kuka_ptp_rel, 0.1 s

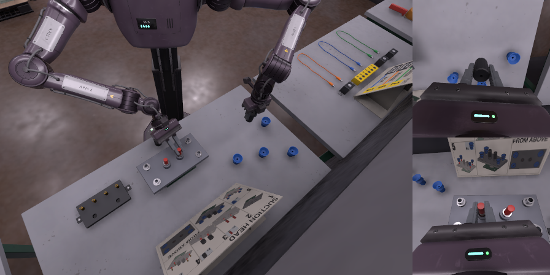R joints 64 35 -108 110 -1 -45 -96, 478 39 144, 63 45 -64, 58 -81 -1, 14. L joints 62 85 -83 119 -73 -12 140, 339 372 152, 0 0 -100, -33 95 0, 33. Torso joints 890. Base. Camera 843 54 923, -47 12 -88, 13 99 6

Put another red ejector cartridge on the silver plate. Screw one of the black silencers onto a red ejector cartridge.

R: PTP_REL {A1 -0.19, A2 -0.05, A3 -0.41, A4 -0.28, A5 0.74, A6 0.18, A7 -0.41}
R: GRIP(0.2)
L: GRIP(0.3)
